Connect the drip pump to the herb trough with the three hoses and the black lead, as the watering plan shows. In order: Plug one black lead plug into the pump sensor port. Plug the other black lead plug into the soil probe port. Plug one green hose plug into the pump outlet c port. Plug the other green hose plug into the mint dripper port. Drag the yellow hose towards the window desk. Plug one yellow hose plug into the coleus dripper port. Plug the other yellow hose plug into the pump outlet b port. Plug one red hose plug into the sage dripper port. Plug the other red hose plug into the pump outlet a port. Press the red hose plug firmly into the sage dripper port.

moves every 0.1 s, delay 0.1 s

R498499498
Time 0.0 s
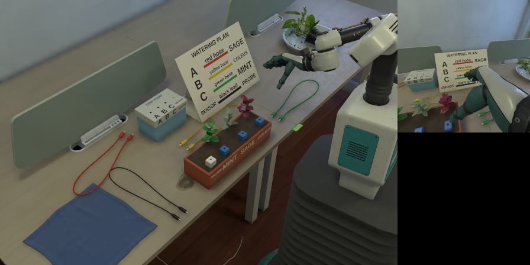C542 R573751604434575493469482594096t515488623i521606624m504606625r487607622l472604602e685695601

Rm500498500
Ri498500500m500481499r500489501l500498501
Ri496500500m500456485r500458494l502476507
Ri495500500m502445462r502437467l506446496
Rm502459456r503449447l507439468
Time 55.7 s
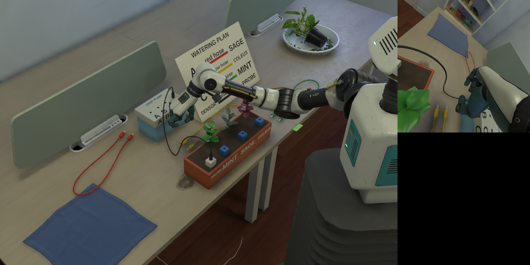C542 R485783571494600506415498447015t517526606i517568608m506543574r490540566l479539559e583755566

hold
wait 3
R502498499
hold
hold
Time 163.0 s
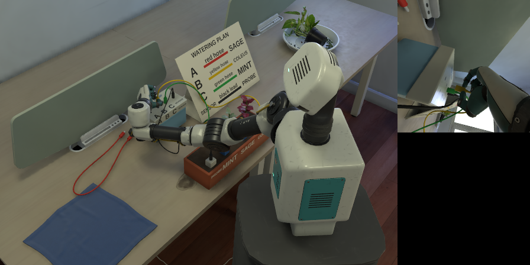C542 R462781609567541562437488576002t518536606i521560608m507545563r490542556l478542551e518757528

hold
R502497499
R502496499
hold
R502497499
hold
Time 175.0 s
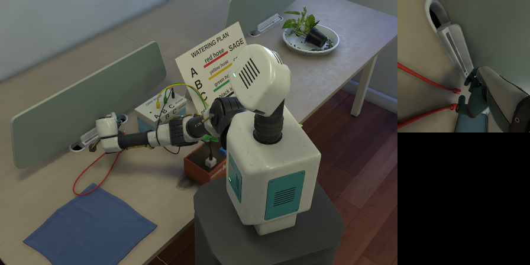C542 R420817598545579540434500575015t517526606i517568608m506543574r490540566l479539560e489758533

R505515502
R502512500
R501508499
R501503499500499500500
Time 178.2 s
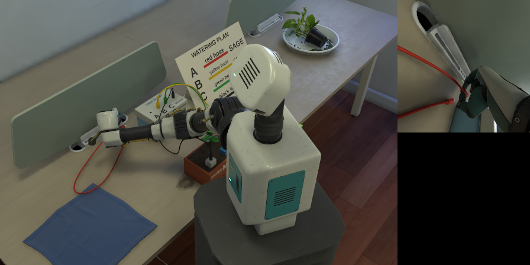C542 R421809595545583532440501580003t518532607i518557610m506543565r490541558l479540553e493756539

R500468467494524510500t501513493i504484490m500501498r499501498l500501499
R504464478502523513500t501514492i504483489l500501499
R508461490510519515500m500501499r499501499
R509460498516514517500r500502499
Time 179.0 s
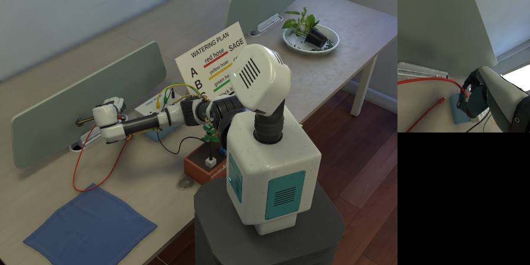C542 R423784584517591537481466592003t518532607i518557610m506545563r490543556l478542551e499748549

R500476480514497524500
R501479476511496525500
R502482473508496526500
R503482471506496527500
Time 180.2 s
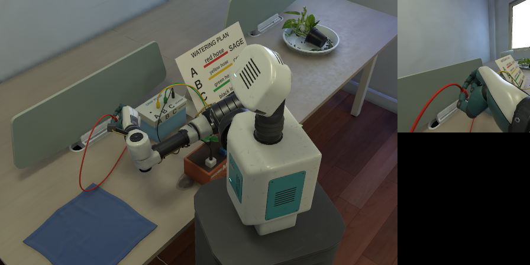C542 R426760555430550552531455584003t518532607i518557610m506545563r490543556l478542551e519755548

R516481484495502522500t499511493i503486491
R512486489496501515500t500512493i504485490
Rt500508495i503488493m500501499
Rt500506496i502489494
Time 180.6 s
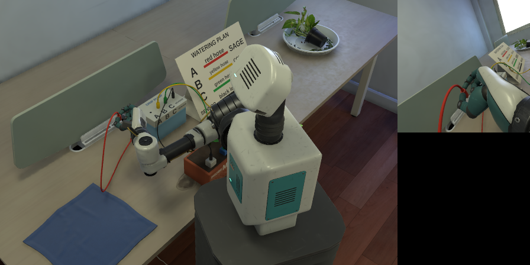C542 R432753550421533551542470586003t517532607i518557610m506545563r490543556l478542551e523758545

Ri501490494
hold
Rt502505497
hold
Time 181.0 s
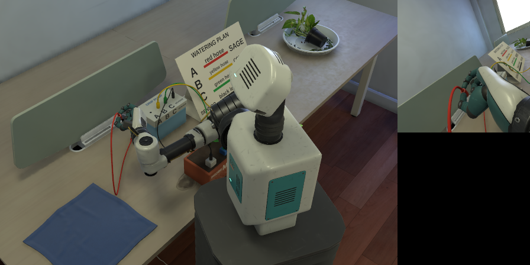C542 R432754550420533551543470586003t516533607i520557610m506546562r490543556l478542551e524758545

R499499498
R498500497
hold
hold
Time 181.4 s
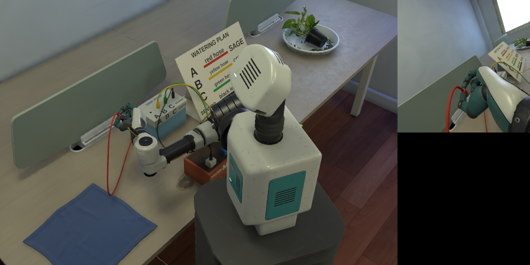C542 R431754550421533551542470586003t516533607i520557610m506546562r490543556l478542551e524759544

hold
R500498499
hold
Rt503505497i500489493m500500501 B497500499
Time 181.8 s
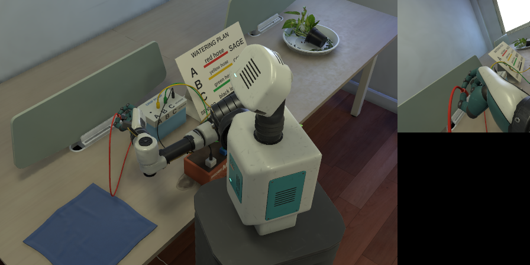C542 R431754550421533551542470586003t516533607i520557610m506546562r490543556l478542551e524759544

B489500495
B478500489
B465500482
B454500477
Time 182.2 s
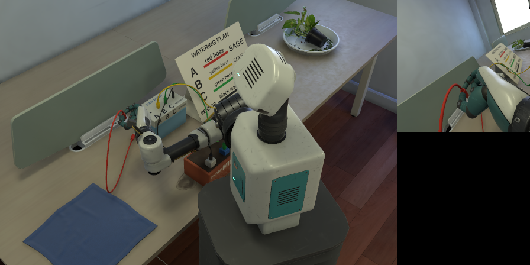C542 R438754553422533553544470585004t519533607i518557610m506546563r490543556l478542551e529759546

B444500472
B438500469
B433500466
B431500465
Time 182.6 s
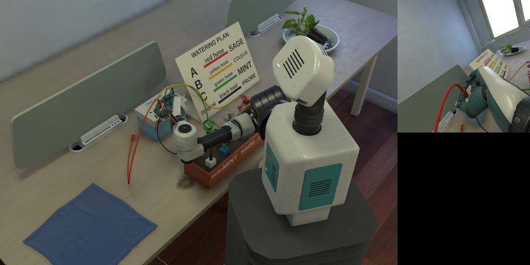C542 R470754569426533559551470581004t519532607i518557610m506546563r490543556l478542551e557759553

B430501464
B433501466
B439500469
B446500472
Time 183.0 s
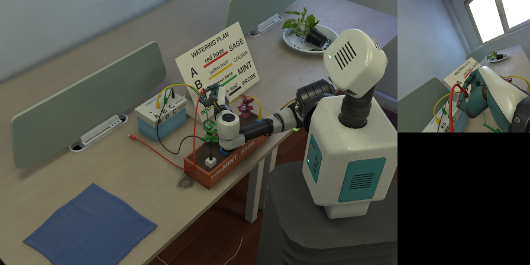C542 R511754583432533566559471575004t519532607i518557610m506546563r490543556l478542551e595759558

B453500476
B465500482
B476500488
Rt499506496 B489500494
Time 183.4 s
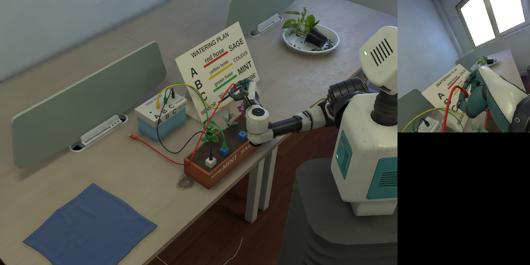C542 R536754590436533570563470572004t519532607i518557610m506546563r490543556l478542551e621760560

Rt500508495i503488493
Rt500510495i503486492
Rt500506497i500489494
Rt502505497i497490494
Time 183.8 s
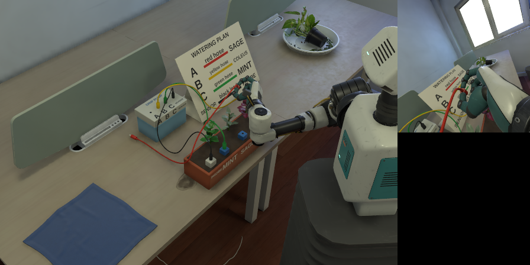C542 R537754591437533570564470571003t516533607i521556610m506546563r490543556l478542551e625760560

hold
hold
hold
hold
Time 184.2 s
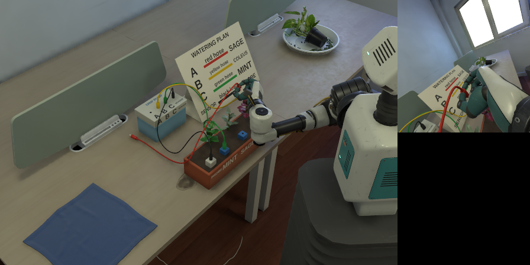C542 R538754591437533570564470571004t518533607i519557610m506546563r490543556l478542551e626759561

R500504494497498500500
R502509488493497500500
R505515480489495501500
R507519475485494501500
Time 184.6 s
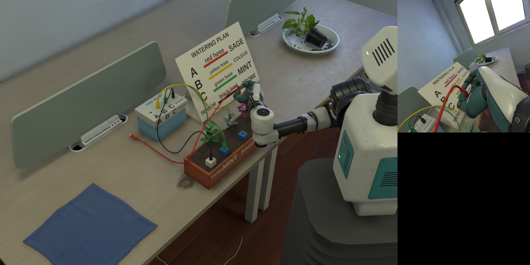C542 R539757588435537567562475574004t518533607i519557610m506546563r490543556l478542551e627760559

R509525471481495501500
R510529469478497500500t501506496i502489493
R509532469477499500500
R506533471477500500500
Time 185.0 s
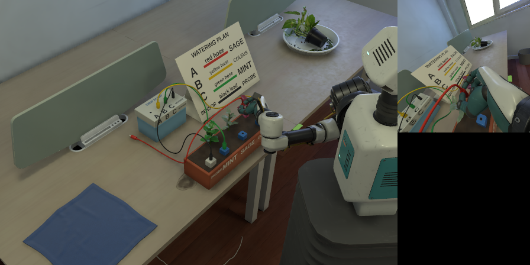C542 R542768576431551551558496582004t518532607i519557610m506546563r490543556l478542551e633766549

R501531481481501500500
R496527492487500499500t500507496i501488493
R495523502495499498500t500509495i501487491
R496519506501499499500t500507496i501488493
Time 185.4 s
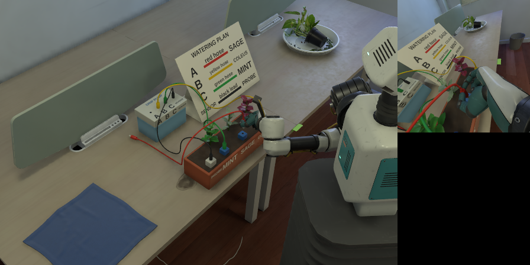C542 R542780570432562539558514580004t518532607i519557610m506546563r490543556l478542551e635771540

R498514504t500506496i501489493m500500499
R499509500502499500500
Ri502490494
R500501499
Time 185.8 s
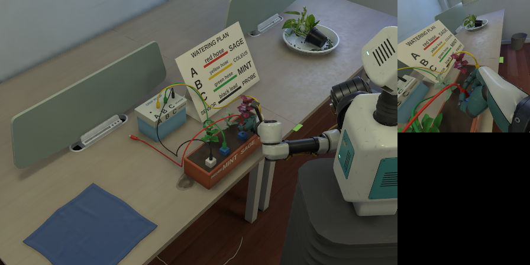C542 R542786572432561539557512581004t518532607i518557610m506546562r490543556l478542551e636771540

hold
hold
hold
hold
R500500498504500501500
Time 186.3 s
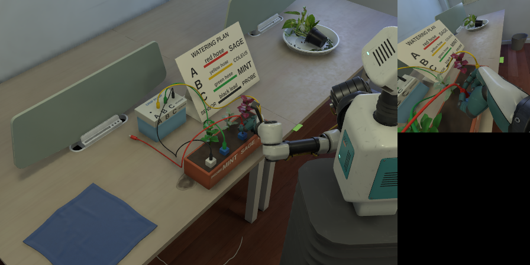C542 R542786572431561539557512581004t518532607i518557610m506546562r490543556l478542551e636771540

R501501498508500502500
R501502498510500503500
R501501499510500503500
R501502499510500503500
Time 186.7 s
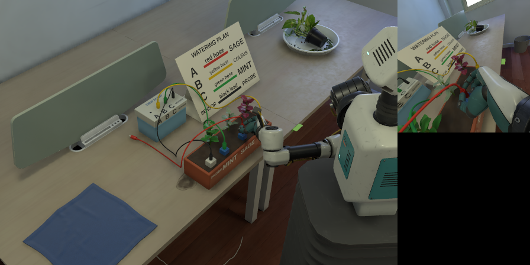C542 R542786572430555545557505582004t518532607i518557610m506546562r490543556l478542551e638772535

R501502499510500503500
R501503499507500503500
R501503499
R500504499
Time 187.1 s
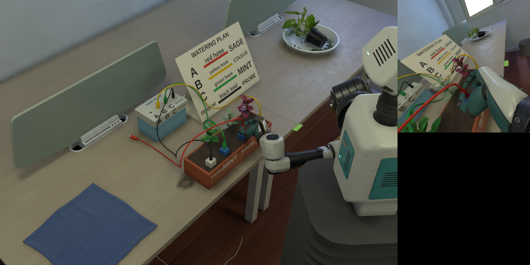C542 R543787572428547551557498582004t518532607i518557610m506546562r490543556l478542551e640773531

R500504499
hold
hold
Rt500507496i503488493m500500501
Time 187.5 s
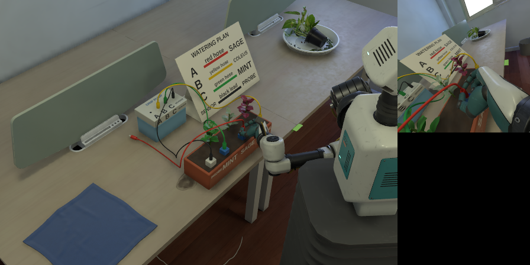C542 R543789572428547551557498582004t518532607i518557610m506546562r490543556l478542551e641773530

Rt500509495i503487491
Rt499508496i500488493
Rt500509495i498488493
Rt501510494i502486491
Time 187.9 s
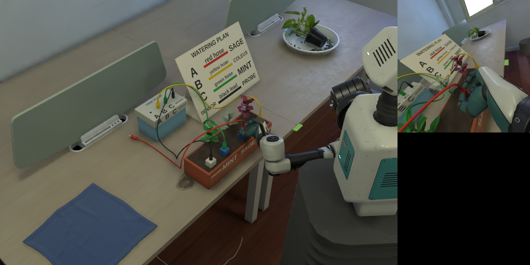C542 R543789572428547551557498582004t518532607i518557610m506546563r490543556l478542551e641773530

Rt501512493i503484490
Rt501513492i504483489
Rt501514492
hold
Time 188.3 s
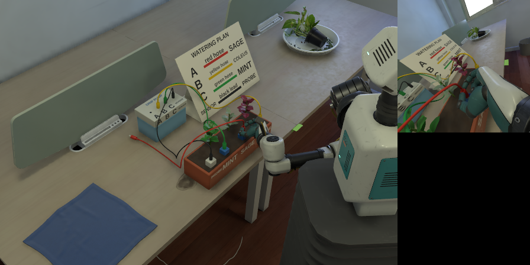C542 R543789572428547551557498582004t518533607i519556610m506546563r490543556l478542551e641773530

hold
hold
R499504498
R499508498t502520488i505478484
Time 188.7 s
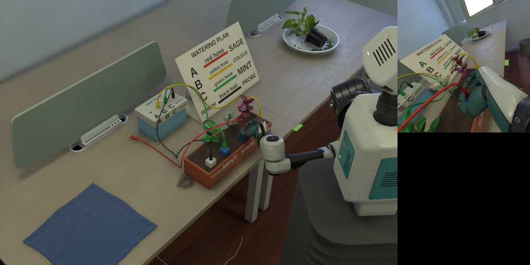C542 R543789572428547551557498582004t518533607i518557610m506546563r490543556l478542551e641773530

R500511498t503522486i506476481
R500511498t502522486
R500512498
R500512498
